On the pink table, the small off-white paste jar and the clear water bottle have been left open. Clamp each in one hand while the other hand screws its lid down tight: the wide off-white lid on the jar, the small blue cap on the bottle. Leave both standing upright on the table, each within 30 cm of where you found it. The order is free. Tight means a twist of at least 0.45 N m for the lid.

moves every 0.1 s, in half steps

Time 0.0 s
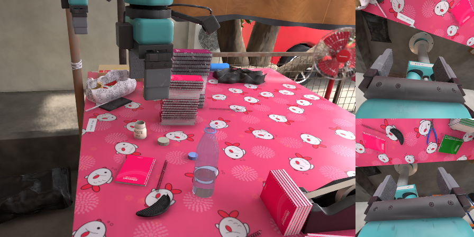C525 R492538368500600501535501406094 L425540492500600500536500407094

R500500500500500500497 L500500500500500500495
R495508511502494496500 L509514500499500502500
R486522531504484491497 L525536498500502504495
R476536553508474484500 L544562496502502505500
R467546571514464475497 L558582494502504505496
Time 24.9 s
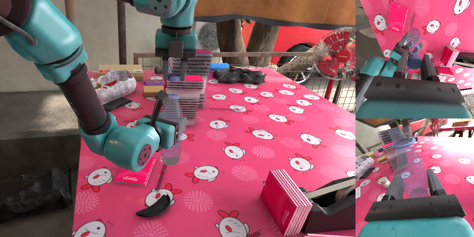C525 R505584429546507588589500454055 L503554428500600508600500503031

hold
hold
hold
hold
L501520503
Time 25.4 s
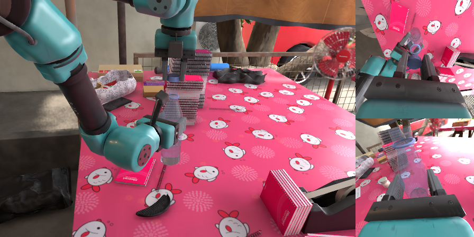C525 R505584429546507588589500454055 L503554427500600509600500503031

L501538507
L502536505
L501524503
L501516498500490500500
L499510497500480500500
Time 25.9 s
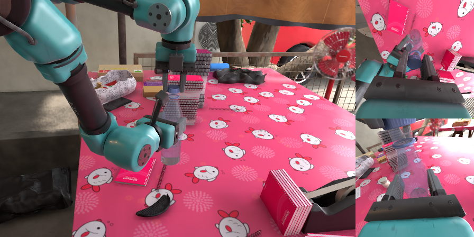C525 R505584429546507588589500454055 L503561428499600509600500506031

L498506499500476500500
L498502504500474500500
L498502504500474500500
L500502504500474500500
L502502501500474500500
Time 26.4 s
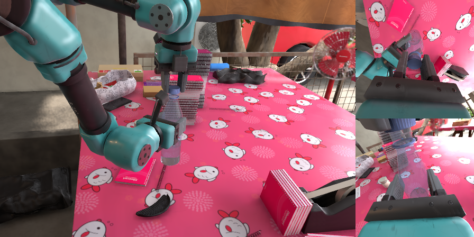C525 R505584429546507588589500454055 L503562429497600508595500532031

L501502498500476500500
hold
L498504499500496500500
hold
hold
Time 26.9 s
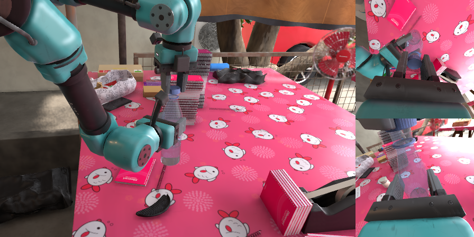C525 R505584429546507588589500454055 L503562428497600508592500540031

hold
L500504500500492500500
L502504501500486500500
L502504501500482500500
L499504502500482500500
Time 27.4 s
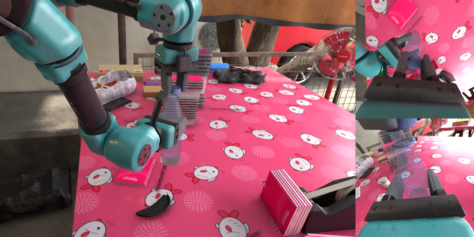C525 R505584429546507588589500454055 L503562428496600508587500550031

L496504500500482500500
L494504499500482500500
L496498498500482500500
L498498495500482500500
L501500494500482500500
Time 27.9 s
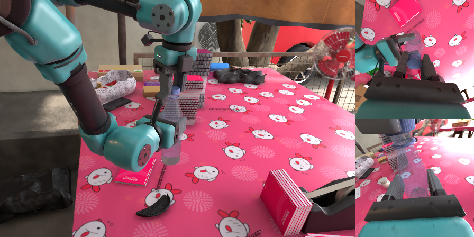C525 R505584429546506588589500454055 L502563428495600507577499564031

L503500495500482500500
L503500497500482500500
L503500499498482499500
L502500501498482499500
L501500503500482500500
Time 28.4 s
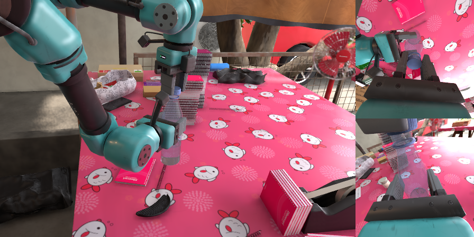C525 R505584429546507588589500454055 L503563428494600506565500576031

L500500500
L498500499500496500500
hold
L498500499
hold
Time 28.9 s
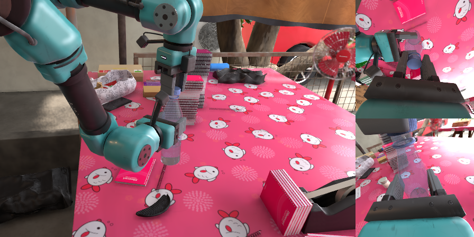C525 R505584429546507588589500454055 L503563428493600506562500579031

hold
L500502500
L500506500500508500500
L502506501500544500500
R500500500498500499506 L502502501500584500500
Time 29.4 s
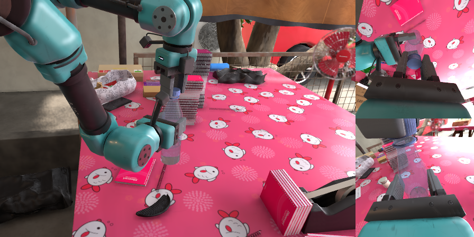C525 R505584429546507588589500454054 L503563428495600507578499562032

R500498500498500499504 L502500501499602502500
L504500502499604502500
R499500502500500500500 L504502500499608502500
L503500499499606502500
L503500499499606502500
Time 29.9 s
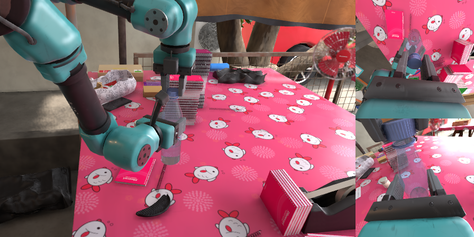C525 R505584429546507588589501453054 L504564428502600509598500479031

L503500499497606501500
L503500497497604501500
R502498501 L502500496499604502500
L502500496499602502500
L502500496499602502500
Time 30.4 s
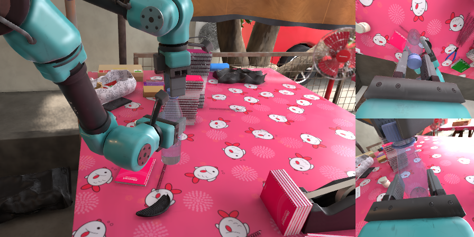C525 R505584429546507588589500454054 L504564428508600504537500407031

L500502496499600502500
L497502497497602501500
L497500497497602501500
L497500497499600502500
L497500497499602502500
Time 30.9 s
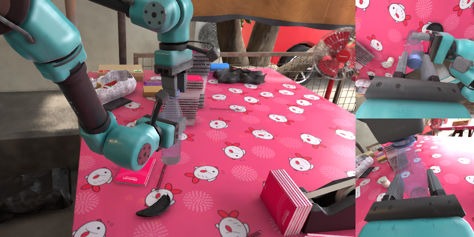C525 R505584429546508588589500454054 L504564427507600495439501421031

L496502498499600502500
L496502498499602502500
L496500498499602502500
L496500500499602502500
L496500500499602502500
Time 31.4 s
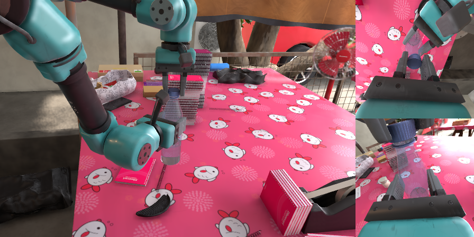C525 R505584429546508588589500454054 L504564426501600492400501494031

L496502500499596502500
L497502501499580502500
L497500501499566502500
R497498501502496496500 L497500501499548502500
L497500501499532502500
